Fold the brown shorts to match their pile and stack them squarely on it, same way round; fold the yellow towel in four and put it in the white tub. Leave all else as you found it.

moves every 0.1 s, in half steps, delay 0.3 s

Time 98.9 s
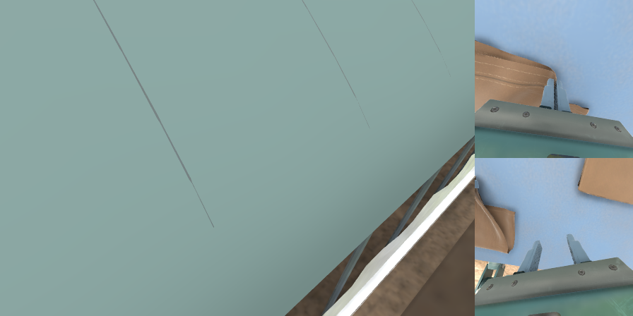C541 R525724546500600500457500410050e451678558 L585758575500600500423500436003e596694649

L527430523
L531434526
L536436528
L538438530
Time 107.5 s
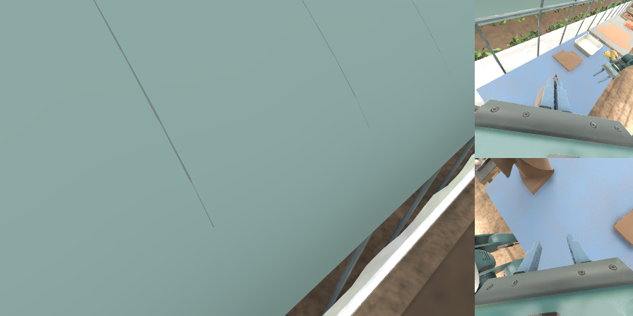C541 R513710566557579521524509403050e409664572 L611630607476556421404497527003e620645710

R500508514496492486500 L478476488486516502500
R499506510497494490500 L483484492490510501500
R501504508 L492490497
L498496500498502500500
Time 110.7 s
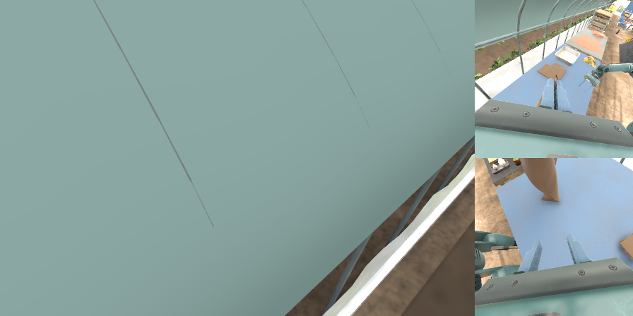C541 R514713571567571523533500406050e405665576 L604623604461543418410500543003e620647706

hold
hold
hold
hold
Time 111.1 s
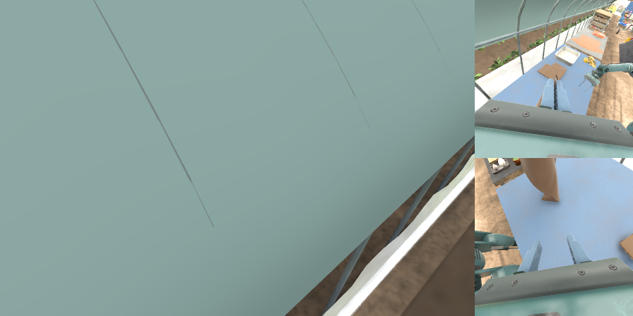C541 R514713571567571523533500406050e405665576 L604623604461543418410500543003e620647706

hold
hold
hold
hold
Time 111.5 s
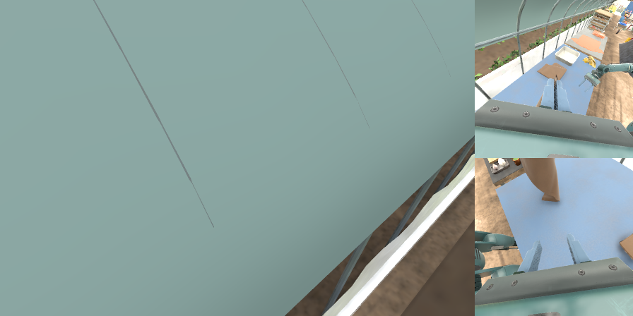C541 R514713571567571523533500406050e405665576 L604623604461543418410500543003e620647706

hold
hold
hold
hold
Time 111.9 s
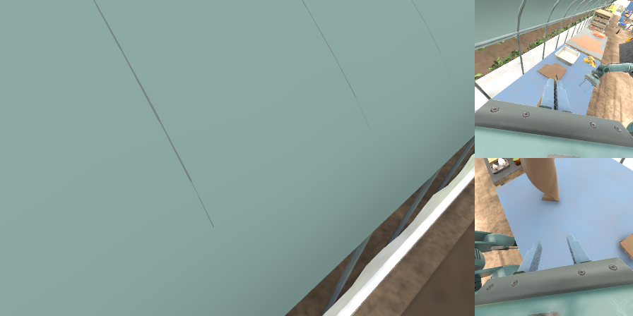C541 R514713571567571523533500406050e405665576 L604623604461543418410500543003e620647706

hold
hold
hold
hold
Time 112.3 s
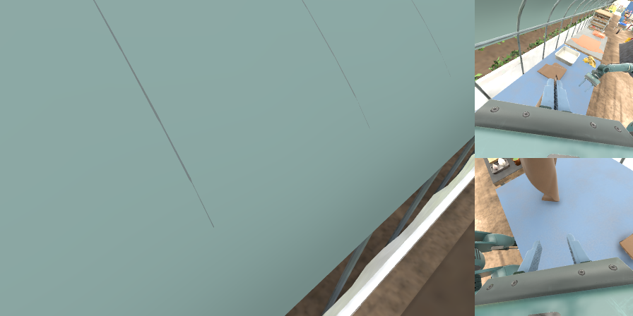C541 R514713571567571523533500406050e405665576 L604623604461543418410500543003e620647706

hold
hold
hold
hold
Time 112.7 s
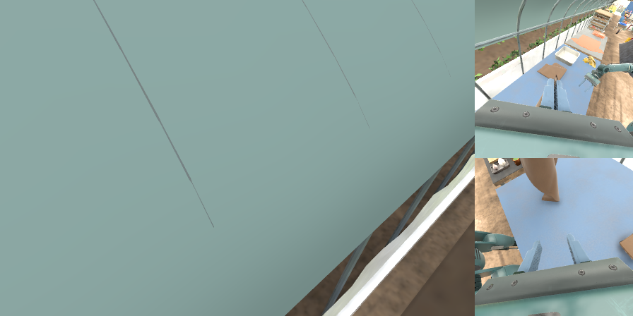C541 R514713571567571523533500406050e405665576 L604623604461543418410500543003e620647706

hold
hold
hold
hold
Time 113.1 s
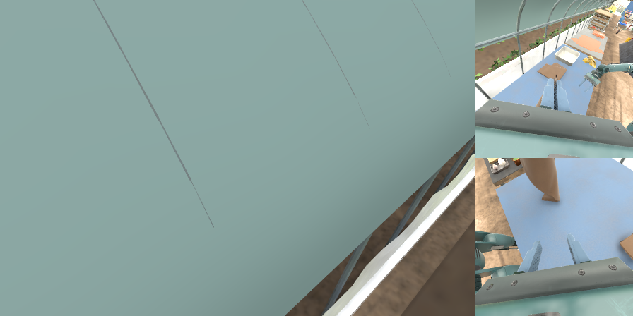C541 R514713571567571523533500406050e405665576 L604623604461543418410500543003e620647706

hold
R506498499500502498510 L502496496498496500500
R512498499500506498500 L503494492498490500500
R520498500502510498500 L504494485500482500500
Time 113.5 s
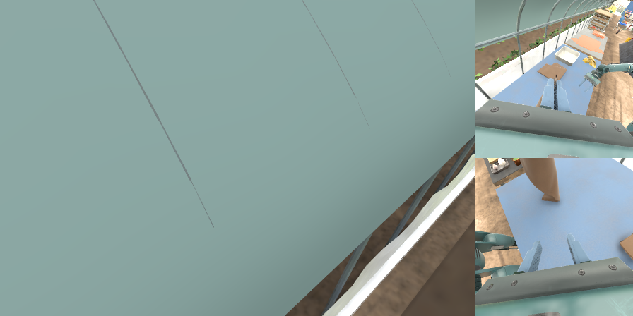C541 R514713571567571523533500406050e405665576 L604623604461543418410500543003e620647706

R526496499502512496500 L504492481500476500500
R528496501500514496500 L506492479500474500500
R528496501500514496500 L506492479498474500500
R530494500500514496500 L506492481498474500500
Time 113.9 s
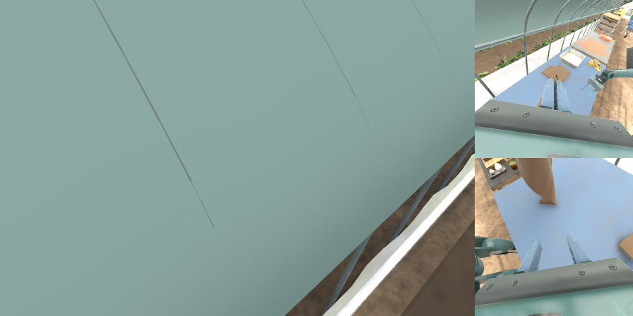C541 R518712571569569520527500404050e406666575 L605622601471542414405500532003e620645706

R530494502502514496500 L506492481500474500500
R529492505501514494500 L506492479500474500500e491474495
R529492507499514494500 L506494479500474500500e491474495
R527492507500514496500 L506494481498474500500e491474491
